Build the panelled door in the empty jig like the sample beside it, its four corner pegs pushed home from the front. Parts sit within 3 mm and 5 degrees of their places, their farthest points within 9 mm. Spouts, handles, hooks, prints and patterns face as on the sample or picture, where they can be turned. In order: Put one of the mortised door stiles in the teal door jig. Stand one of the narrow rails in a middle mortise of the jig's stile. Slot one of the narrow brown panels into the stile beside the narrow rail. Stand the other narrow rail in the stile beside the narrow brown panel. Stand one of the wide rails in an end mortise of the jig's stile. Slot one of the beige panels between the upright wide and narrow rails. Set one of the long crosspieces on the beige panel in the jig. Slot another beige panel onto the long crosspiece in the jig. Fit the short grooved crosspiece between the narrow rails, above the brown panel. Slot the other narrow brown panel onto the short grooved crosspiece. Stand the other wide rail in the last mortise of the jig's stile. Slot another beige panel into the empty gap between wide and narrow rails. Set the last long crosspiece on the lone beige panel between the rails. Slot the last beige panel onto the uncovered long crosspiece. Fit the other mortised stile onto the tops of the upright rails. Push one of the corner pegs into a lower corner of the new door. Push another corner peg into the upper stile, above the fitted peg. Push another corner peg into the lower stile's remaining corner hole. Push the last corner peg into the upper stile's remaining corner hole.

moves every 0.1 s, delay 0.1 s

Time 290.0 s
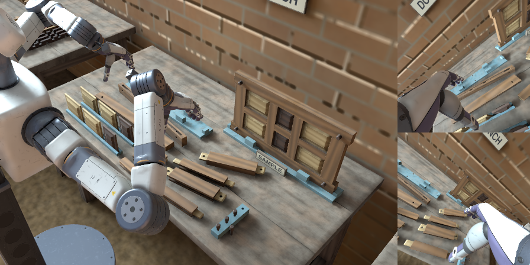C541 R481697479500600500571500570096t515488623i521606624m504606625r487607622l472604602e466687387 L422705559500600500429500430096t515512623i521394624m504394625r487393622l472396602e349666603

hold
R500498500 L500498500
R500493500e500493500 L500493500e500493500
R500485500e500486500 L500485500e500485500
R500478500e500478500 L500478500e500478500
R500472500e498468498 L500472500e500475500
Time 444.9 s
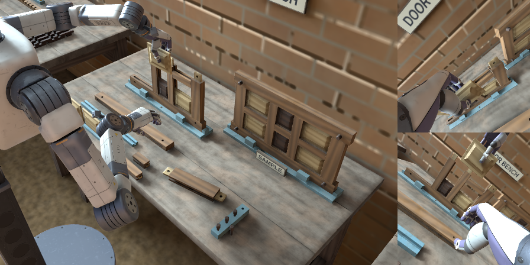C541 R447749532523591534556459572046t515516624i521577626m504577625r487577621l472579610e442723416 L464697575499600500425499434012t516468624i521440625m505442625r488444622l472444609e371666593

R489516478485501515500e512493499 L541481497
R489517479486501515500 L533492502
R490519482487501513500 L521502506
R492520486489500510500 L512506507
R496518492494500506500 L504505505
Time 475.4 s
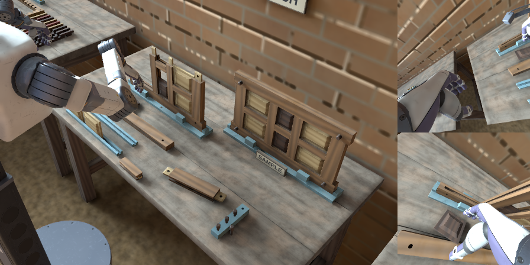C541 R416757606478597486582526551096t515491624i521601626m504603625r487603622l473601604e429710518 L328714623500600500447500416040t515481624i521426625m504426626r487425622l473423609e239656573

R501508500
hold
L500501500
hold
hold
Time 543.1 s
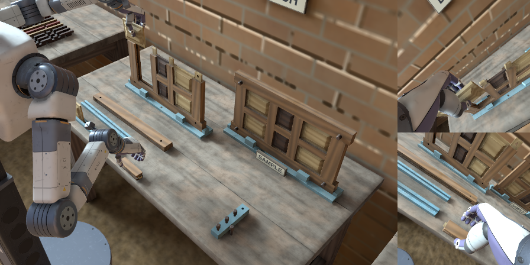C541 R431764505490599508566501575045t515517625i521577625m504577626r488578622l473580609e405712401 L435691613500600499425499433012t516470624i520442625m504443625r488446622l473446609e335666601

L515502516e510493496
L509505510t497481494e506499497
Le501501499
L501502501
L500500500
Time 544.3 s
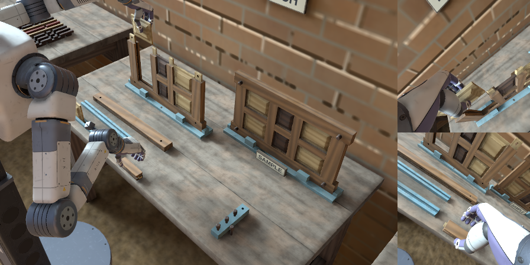C541 R431764505490599508566501575045t515517625i521577625m504577626r488578622l473580609e405712401 L440692620497600497423495437012t515470624i520442625m504443625r488445622l473446609e342663599

L501518502498502502500
L500519500
L499517500
L500511500
L500505500
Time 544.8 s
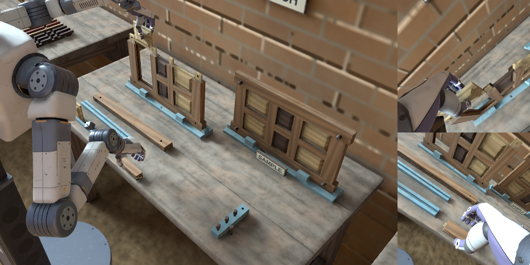C541 R431764505490599508566501575045t515517625i521577625m504577626r488578622l473580609e405712401 L441700621494600494421492439012t515470624i520442625m504443625r488445622l473446609e343666598

hold
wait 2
L500500499
L500501499
L500504499
L500505500
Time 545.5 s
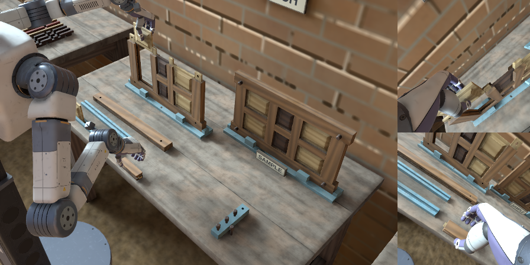C541 R431764505490599508566501575045t515517625i521577625m504577626r488578622l473580609e405712401 L441701620494600495421492439012t515470624i520442625m504443625r488445622l473446609e343667597

L500506500
L500505500
hold
hold
hold
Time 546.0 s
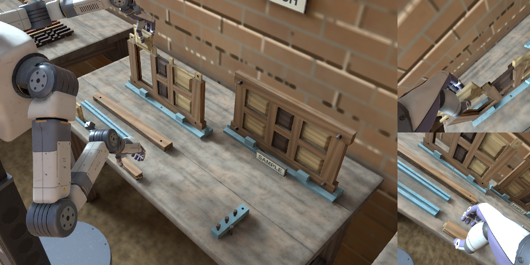C541 R431764505490599508566501575045t515517625i521577625m504577626r488578622l473580609e405712401 L441704620494600495421492439012t515470624i520442625m504443625r488445622l473446609e343668597

L500504500
L500510500
L499521500
L499528500501499500500
L499535500
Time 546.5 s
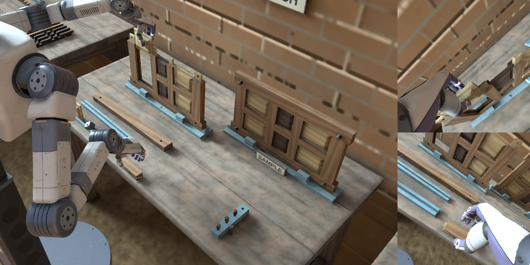C541 R431764505490599508566501575045t515517625i521577625m504577626r488578622l473580609e405712401 L441709620494600495421492439012t515470624i520442625m504443625r488445622l473446609e343670597

L500537499e499514497
L500539499
L500538499
L500538500
L500537500500499500500
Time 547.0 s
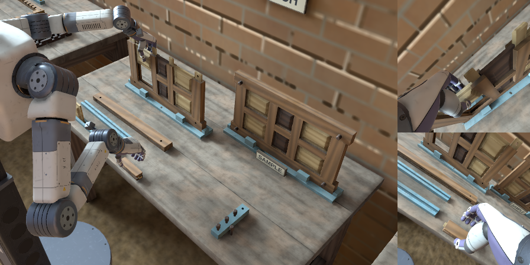C541 R431764505490599508566501575045t515517625i521577625m504577626r488578622l473580609e405712401 L440728620494600495422492438012t515470624i520442625m504443625r488445622l473446609e342678595

L500538499
L500538499
L500533500
L499527500
L500519500
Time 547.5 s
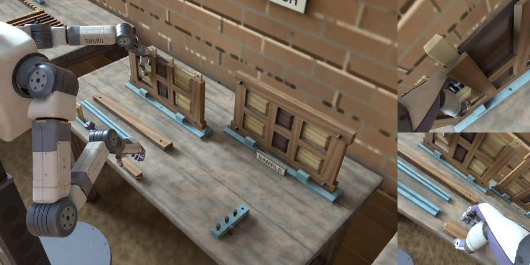C541 R431764505490599508566501575045t515517625i521577625m504577626r488578622l473580609e405712401 L440745620494600495422492438012t515470624i520442625m504443625r488445622l473446609e343687591

L500513499500499500500
L500508499
L500506500
L500504500
hold
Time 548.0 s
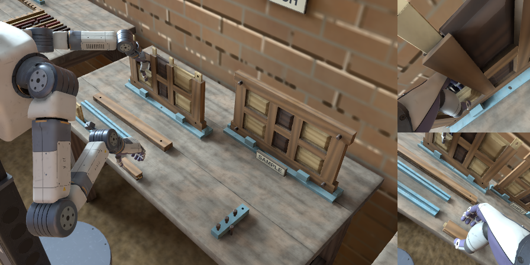C541 R431764505490599508566501575045t515517625i521577625m504577626r488578622l473580609e405712401 L440751620494600495423492437012t515470624i520442625m504443625r488445622l473446609e344689589

hold
R500502500 Lt499490497i500505498m500503499r500502499
R500505500 Lt500501500i500501500m500501500r500501500
R499510500 Lt500502500i500498500m500498500r500498500l500498500
R499514500501501499500 Lt500504500i500496500m500496500r500496500l500495500
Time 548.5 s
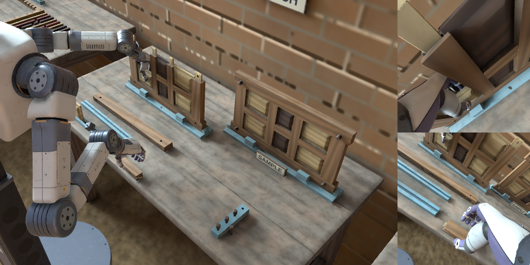C541 R431765505490599508566501575045t515517625i521577625m504577626r488578622l473580609e404712401 L440751620494600495423492437014t515472624i520442625m504443625r487445622l473446609e344690589

R499517500 Lt500507500i500489500m500488500r500488500l499487500
R499516500 Li500490500r501491499l500486500
R500512500 Lt500501500r500491499l500489500
R500508500 Li500498500r500495500l500494500
R500504500
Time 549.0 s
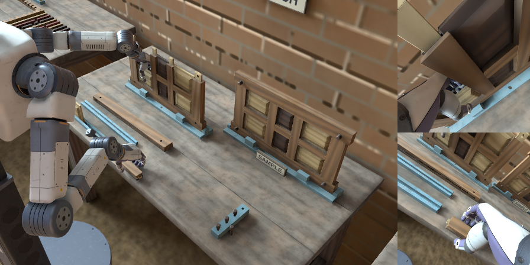C541 R431772505491599509567499574045t515517625i521577625m504577626r488578622l473580609e402713402 L440751620494600495423492437031t515477624i520431625m504431625r488432621l473430609e344690589

L500500500
hold
Rt500506499i500496500m500494499r500495500l500495500
hold
Rt500505500i500496500m500494500r500495500l500495500
Rt500503500i500496500m500495500r500495500l500495500
